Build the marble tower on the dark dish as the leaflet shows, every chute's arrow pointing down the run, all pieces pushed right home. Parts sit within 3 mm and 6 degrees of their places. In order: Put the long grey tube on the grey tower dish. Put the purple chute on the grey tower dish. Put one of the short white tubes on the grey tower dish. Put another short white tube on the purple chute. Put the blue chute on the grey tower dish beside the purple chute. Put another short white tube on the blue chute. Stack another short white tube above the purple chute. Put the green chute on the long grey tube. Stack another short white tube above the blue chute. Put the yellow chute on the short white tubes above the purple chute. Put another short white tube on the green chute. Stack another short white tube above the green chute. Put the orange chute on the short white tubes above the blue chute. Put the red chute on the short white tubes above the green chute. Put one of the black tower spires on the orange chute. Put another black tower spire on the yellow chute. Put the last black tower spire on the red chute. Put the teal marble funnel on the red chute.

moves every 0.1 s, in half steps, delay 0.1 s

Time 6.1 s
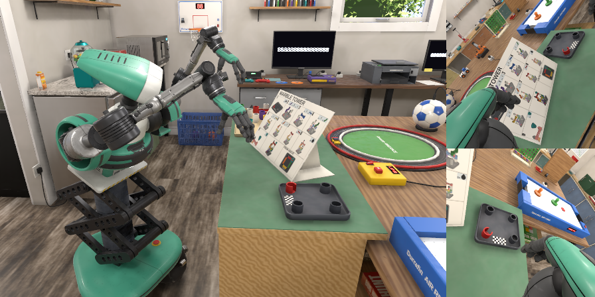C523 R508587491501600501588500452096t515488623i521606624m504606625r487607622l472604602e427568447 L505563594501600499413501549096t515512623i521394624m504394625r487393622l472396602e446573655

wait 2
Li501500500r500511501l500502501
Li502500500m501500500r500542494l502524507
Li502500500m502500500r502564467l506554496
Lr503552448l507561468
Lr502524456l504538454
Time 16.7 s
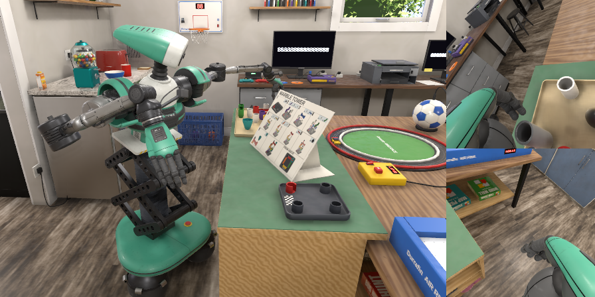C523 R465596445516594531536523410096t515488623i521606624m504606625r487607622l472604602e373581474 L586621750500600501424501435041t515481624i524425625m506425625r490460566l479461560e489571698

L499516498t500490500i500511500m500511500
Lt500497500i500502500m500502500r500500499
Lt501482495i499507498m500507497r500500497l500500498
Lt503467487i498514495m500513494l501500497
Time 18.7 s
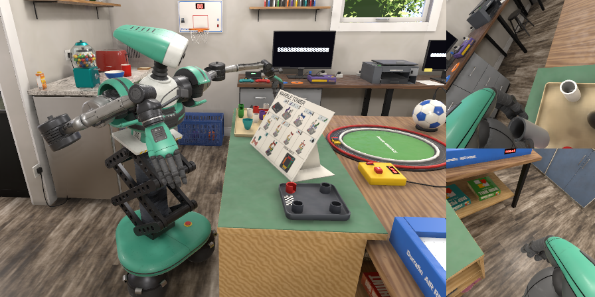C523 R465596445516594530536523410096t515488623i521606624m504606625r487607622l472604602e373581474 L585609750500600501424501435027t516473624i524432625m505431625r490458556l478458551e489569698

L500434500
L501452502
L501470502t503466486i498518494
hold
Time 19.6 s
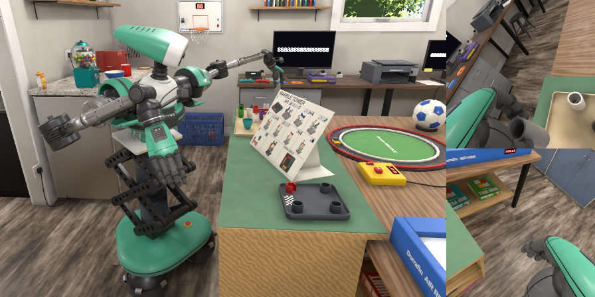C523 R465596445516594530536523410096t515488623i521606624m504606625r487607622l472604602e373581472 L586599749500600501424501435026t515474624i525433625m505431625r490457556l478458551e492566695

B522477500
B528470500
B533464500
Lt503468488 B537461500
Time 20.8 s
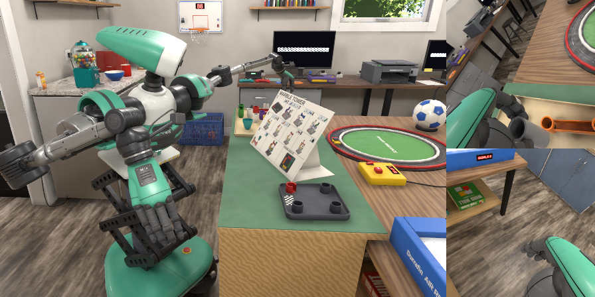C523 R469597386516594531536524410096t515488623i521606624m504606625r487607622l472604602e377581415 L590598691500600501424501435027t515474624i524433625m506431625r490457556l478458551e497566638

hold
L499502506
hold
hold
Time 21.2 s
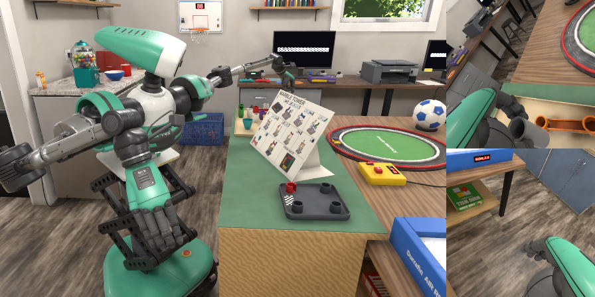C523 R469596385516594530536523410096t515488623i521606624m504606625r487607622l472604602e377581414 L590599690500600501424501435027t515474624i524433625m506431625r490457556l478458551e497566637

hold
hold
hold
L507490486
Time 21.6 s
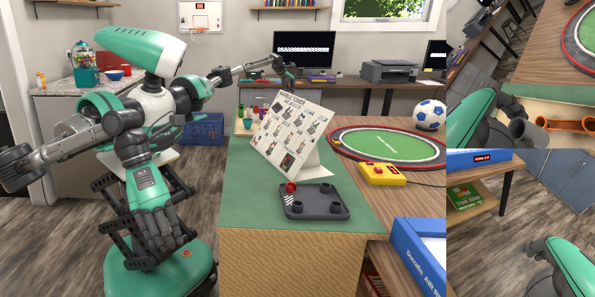C523 R469597385516594531536523410096t515488623i521606624m504606625r487607622l472604602e377581414 L590598689500600501424501435027t515474624i524433625m506431625r490457556l478458551e497566637

L516478463
L525468436
L532462414
L538458398
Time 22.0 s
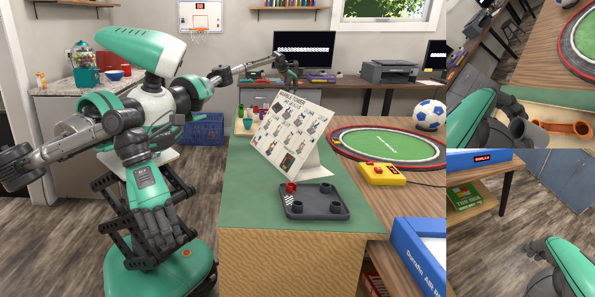C523 R469596385516594530536523410096t515488623i521606624m504606625r487607622l472604602e377581414 L594593679500600501424501435027t515474624i524433625m506431625r490457556l478458551e497565636

L540456390
L537454385
L531454384
L527454381
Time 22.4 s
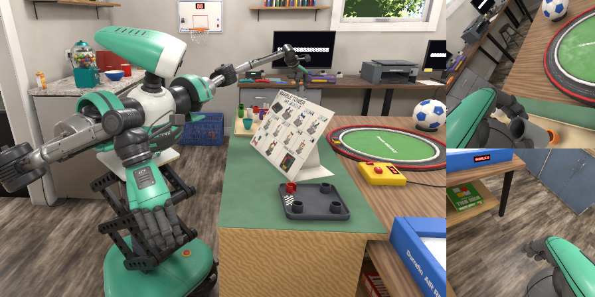C523 R469596385516594530536523410096t515488623i521606624m504606625r487607622l472604602e377581414 L603584655500600501424501435027t515474624i524433625m506431625r490457556l478458551e504565632

L526454380500500500500
L522456380
L517460381e593564420
L512458380e582540410
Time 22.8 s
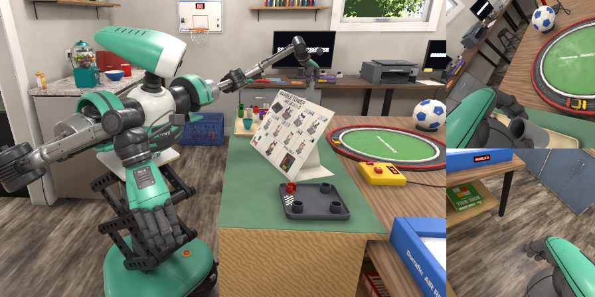C523 R469596385516594530536523410096t515488623i521606624m504606625r487607622l472604602e377581414 L608575629500600500424500435027t515474624i524433625m506431625r490457556l478458551e521575620

L508452377
L501458396
L498468417e527486454
L499474426e510468479
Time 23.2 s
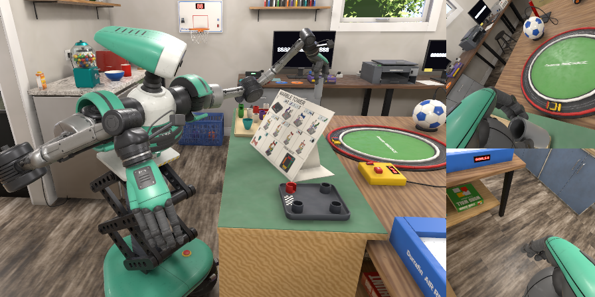C523 R469597385516594530536523410096t515488623i521606624m504606625r487607622l472604602e377581414 L609566605500600500424500435027t515474624i524433625m506431625r490457556l478458551e531575605

L498474427e499452496
Re500502500 L494474430e496446498
Re500504500 L494476430e496448491
L493474421e497444481
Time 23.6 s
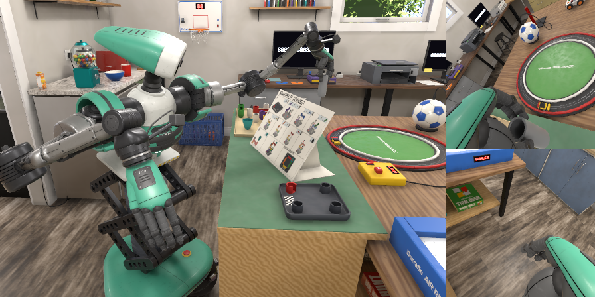C523 R469597385516594530536523410096t515488623i521606624m504606625r487607622l472604602e377581414 L608561588500600501424500435027t515474624i524433625m506431625r490457556l478458551e531564603

L488468405e497436471
L482466392500500500500e499432458
L475474382e499440451
L472484377e496446447
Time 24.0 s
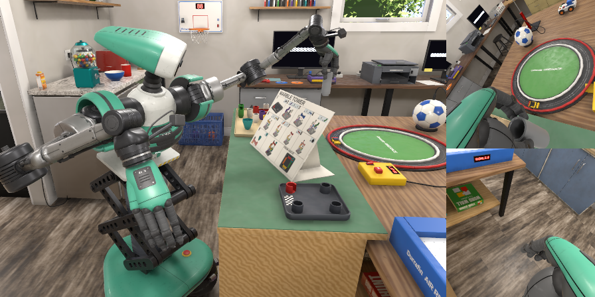C523 R469596385516594530536523410096t515488623i521606624m504606625r487607622l472604602e377581414 L605554566500600500424500435027t515474624i524433625m506431625r490457556l478458551e531551594

L469494377e496452443
L466498379500500500500e498456435
L461502379e495464431
L459502379e492468429
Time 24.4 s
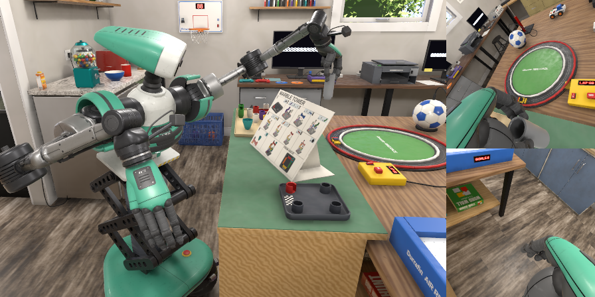C523 R469596385516594530536523410096t515488623i521606624m504606625r487607622l472604602e377581414 L598553539500600501424501435027t515474624i524433625m506431625r490457556l478458551e530541581

L454504379e490470423
L452514383e489478426
L454540394e491488439
L455562403e492494448
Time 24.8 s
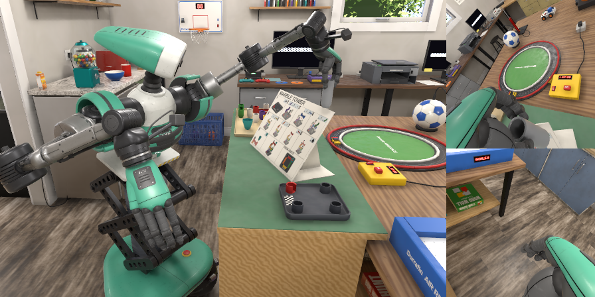C523 R469596385516594530536523410096t515488623i521606624m504606625r487607622l472604602e377581414 L588556513500600501424500435027t515474624i524433625m506431625r490457556l478458551e528536565

L455574410e493500452
L453574411e495508446
L452574409e496516440
L450574409
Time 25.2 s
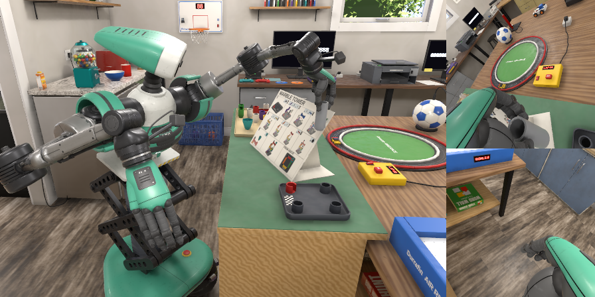C523 R469596385516594530536523410096t515488623i521606624m504606625r487607622l472604602e377581414 L577572493500600500424500435027t515474624i524433625m506431625r490457556l478458551e526538553

L448574410
L447572413499500498500
L448568417
L449564423e477530429
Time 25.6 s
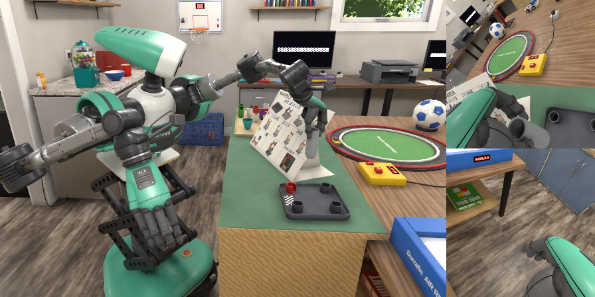C523 R469597385516594530536523410096t515488623i521606624m504606625r487607622l472604602e377581414 L566589473500600500424500435027t515474624i524433625m506431625r490457556l478458551e524545537

L454558430e472528432
L461544444
L479524471
hold
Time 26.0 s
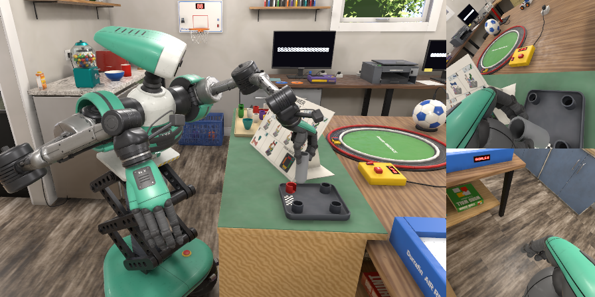C523 R469596385516594530536523410096t515488623i521606624m504606625r487607622l472604602e377581414 L556601459500600500424500435027t515474624i524433625m506431625r490457556l478458551e519550526

L501498502
hold
L499500498
L499510496
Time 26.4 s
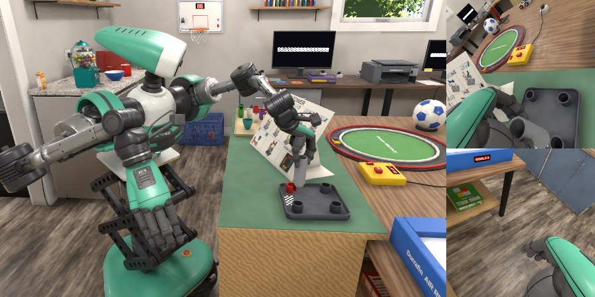C523 R469596385516594530536523410096t515488623i521606624m504606625r487607622l472604602e377581414 L556601459500600500424500435027t515474624i524433625m506431625r490457556l478458551e519550526

L501520494
L501524494498500501500
L501528497
L500528500
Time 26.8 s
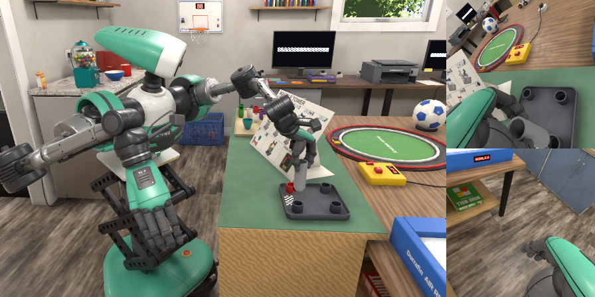C523 R469597385516594531536523410096t515488623i521606624m504606625r487607622l472604602e377581414 L556605458499600499424499435027t515474624i524433625m506431625r490457556l478458551e519553525

L500528500
L500528500
L500528500
L500528500
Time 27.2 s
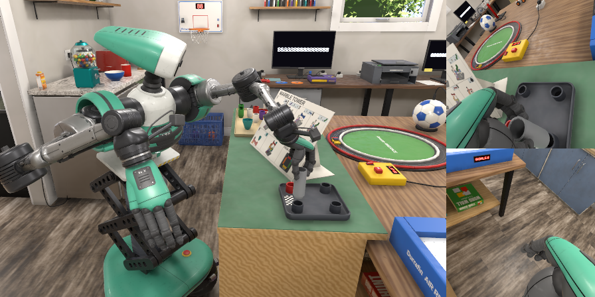C523 R469596385516594531536523410096t515488623i521606624m504606625r487607622l472604602e377581414 L556612458499600499424499435027t515474624i524433625m506431625r490457556l478458551e520556525

L498526501
L498520501
L500516500e499502498
L500512500e498500497
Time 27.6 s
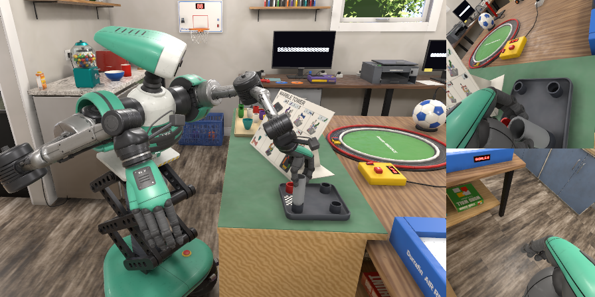C523 R469596385516594531536523410096t515488623i521606624m504606625r487607622l472604602e377581414 L556617458499600499424499435027t515474624i524433625m506431625r490457556l478458551e521558525

L500508500
hold
hold
hold
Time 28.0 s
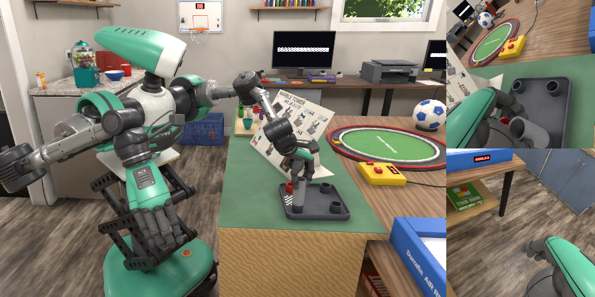C523 R469596385516594530536523410096t515488623i521606624m504606625r487607622l472604602e377581414 L556619458499600499424499435027t515474624i524433625m506431625r490457556l478458551e521558525

L500504500
L500506500
L500508500
hold
Lt503468487i498517494m499518492
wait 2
Lt502482495i498508498m501509497
L497506499t500499500i499499500m501500500
L497504499t500501500i500498500m500499500
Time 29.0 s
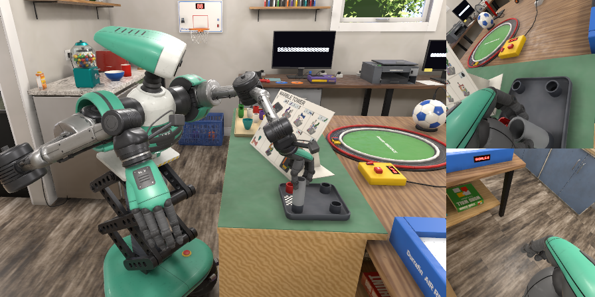C523 R469596385516594530536523410096t515488623i521606624m504606625r487607622l472604602e377581414 L556619458500600499424499435028t515475624i524432625m506431625r490457556l478458551e521558525

Lt500501500i500498500m500499500
L500500500t500501500i500498500m500498500
L500490500t500502500i500498500m500498500
L502462503t500509500i500493500m500491500r500500503l501502502
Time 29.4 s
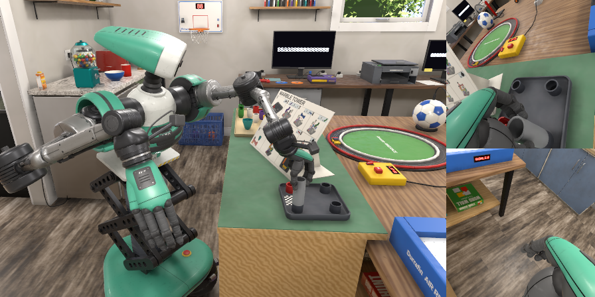C523 R469597385516594531536523410096t515488623i521606624m504606625r487607622l472604602e377581414 L556618458499600499424499435033t515477624i524429625m506428625r490457556l478458551e521558525

L505436508t500513500i500488500m500487500r500501504l501502503
L524424530m500490500r500502507l501502506
Re500498500 L543424555t500506500m500496500e517456548
L558426574r500500504l500500502
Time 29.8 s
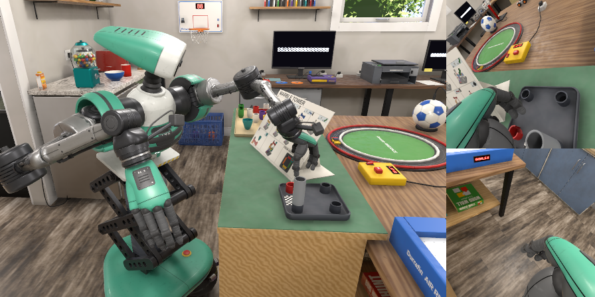C523 R469597385516594531536523410096t515488623i521606624m504606625r487607622l472604602e377581414 L562603464500600499424499435057t515489624i524418625m506417625r490459562l479461557e523551531

L564426582r500500502l500500502
L563426585r500500502
L562424586e513468568
L558426589r500500502l501500502e507468565
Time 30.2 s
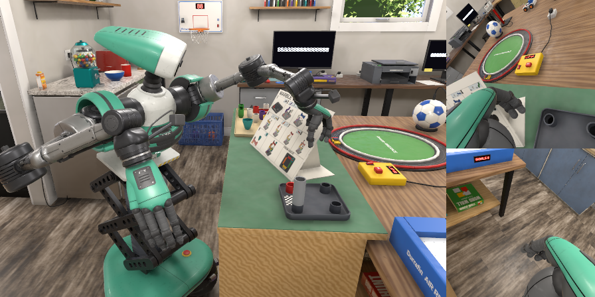C523 R469596385516594531536523410096t515488623i521606624m504606625r487607622l472604602e377581414 L576587482500600499424499435057t515490624i524418625m506417625r490459565l478461558e527543547

L555428591e506474561
L555438595e506482563
L556448600e506488568
L555472610502498499500e510498573
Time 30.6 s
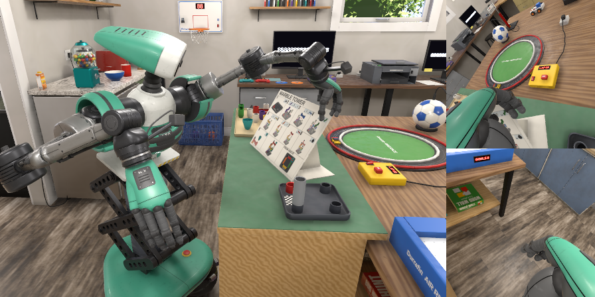C523 R469596385516594531536523410096t515488623i521606624m504606625r487607622l472604602e377581414 L589573503500600499424499435057t515490624i524418625m506417625r490459566l479461560e529539562

L554490615e508504578
L550500620500496500500r500501500e506512582
L546500621500496500500e502514580
L540500622500496500500e497514579
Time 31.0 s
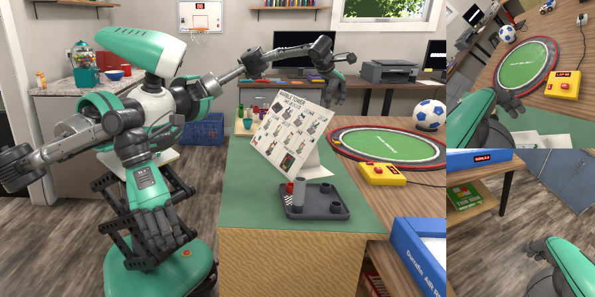C523 R469596385516594531536523410096t515488623i521606624m504606625r487607622l472604602e377581414 L600572529500600499426500433057t515490624i524418625m506417625r490460566l479461560e530541579

L536500624500496500500
L530500626502494499500
L526500627502492499500e494540571
L520508625500492500500e491548570
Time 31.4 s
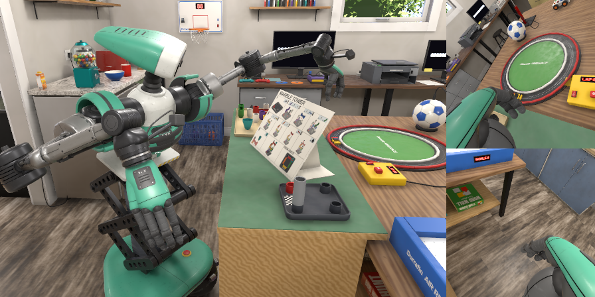C523 R469596385516594531536523410096t515488623i521606624m504606625r487607622l472604602e377581414 L607572557501600499429500430057t515490624i524418625m506417625r490460566l479461560e529547596

L516520626500492500500e489550567
L509530623502492499500e485554565
L504540622503490501500e480556561
L500546620500490500500e476558559
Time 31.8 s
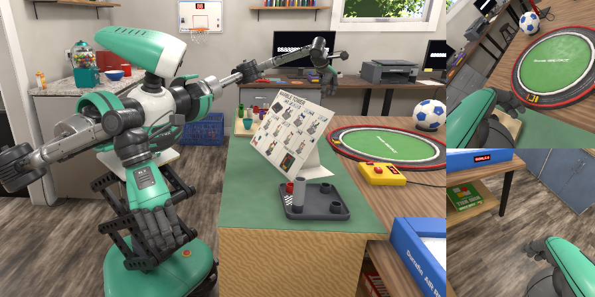C523 R469596385516594531536523410096t515488623i521606624m504606625r487607622l472604602e377581414 L610578584501600500433500426057t515490624i524418625m506417625r490460566l479461560e525559610

L495546620500490500500e472558556
L489544622500488500500e471556550
L487546621502486499500e468552545
L483546619503486501500
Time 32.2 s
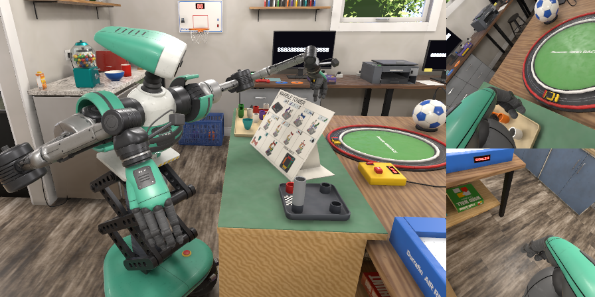C523 R469596385516594531536523410096t515488623i521606624m504606625r487607622l472604602e377581414 L608588611501600500440500420057t515490624i524418625m506417625r490460566l479461560e519571622

L479542617500486500500
L473544619500486500500
L471544620502484499500
L467544617503482501500
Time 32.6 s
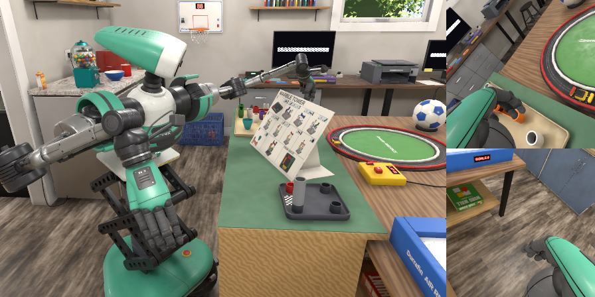C523 R469596385516594531536523410096t515488623i521606624m504606625r487607622l472604602e377581414 L603597638501600500450501414057t515490624i524418625m506417625r490460566l479461560e511581629

L463544615501482502500
L459542616500482500500
L457540617502480499500
L455540613502480499500
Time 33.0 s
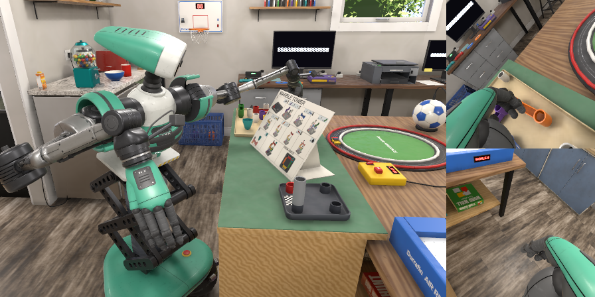C523 R469596385516594531536523410096t515488623i521606624m504606625r487607622l472604602e377581414 L594606664500600500462501407057t515490624i524418625m506417625r490460566l479461560e504587633

L451540611500480500500
L448542611500478500500
L447540609502476499500
L448536606503478501500
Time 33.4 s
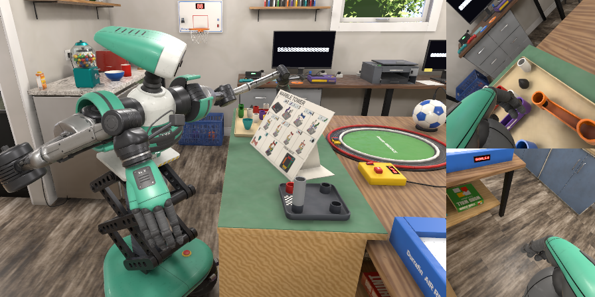C523 R469596385516594531536523410096t515488623i521606624m504606625r487607622l472604602e377581414 L583615688500600500478500402057t515490624i524418625m506417625r490460566l479461560e499590635

L448534599503478501500e499504498
L452530587502480499500
L459526572502484499500
L475514543503490501500
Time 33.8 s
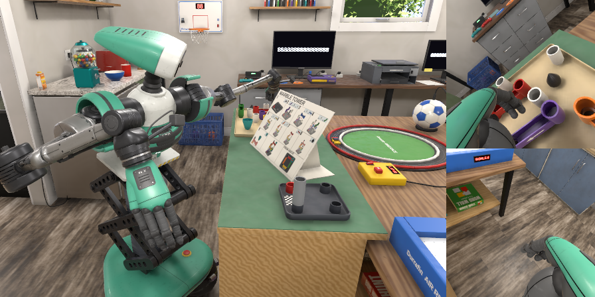C523 R469596385516594531536523410096t515488623i521606624m504606625r487607622l472604602e377581414 L572622708500600500492500400057t515490624i524418625m506417625r490460566l479461560e500589635

hold
hold
hold
hold
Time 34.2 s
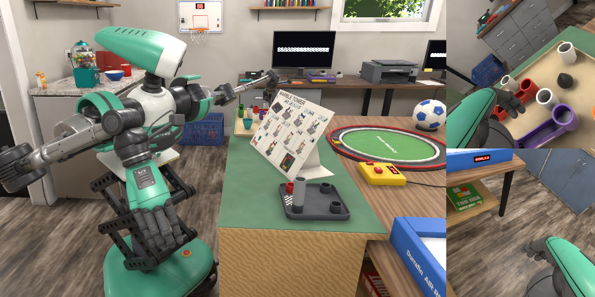C523 R469596385516594531536523410096t515488623i521606624m504606625r487607622l472604602e377581414 L571623709500600501494501400057t515490624i524418625m506417625r490460566l479461560e500589635

hold
L501518502t500494500i500506500m501505500
L503536501499500498500t500488500i500511500m501511500
L500544500t500488500i500512500m500512500
L500542500t500489500i500512500m500512500
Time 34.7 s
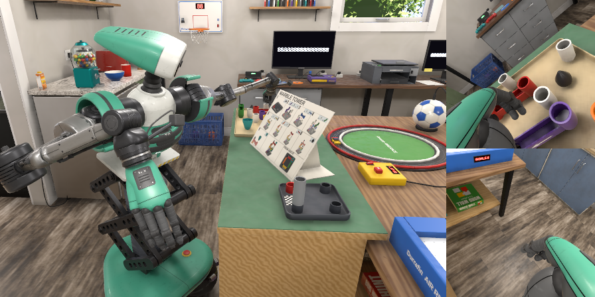C523 R469596385516594531536523410096t515488623i521606624m504606625r487607622l472604602e377581414 L571628710500600501494501400042t515482624i524425625m507424625r490460566l479461560e500590635

L500538500t500490500i500511500m500511500
L500528500t500491500i500505500m500505500
L500516500t500497500i499499500m500505500
Lt501488497i498507498m499506498r500500499l500500499
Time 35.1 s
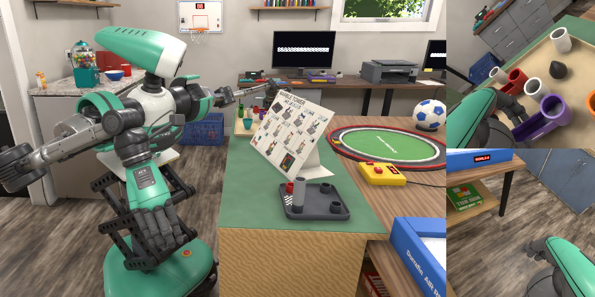C523 R469596385516594530536523410096t515488623i521606624m504606625r487607622l472604602e377581414 L571635710501600501494501400024t515473625i524434626m507434625r490460566l479461560e499592634

Lt503474490i497516495m499514494r500500497l500500497
Lt505463482i497522492m499519490l501500497
Lr500500497
Lt505463482i498522492m499520491r500500497l501499497
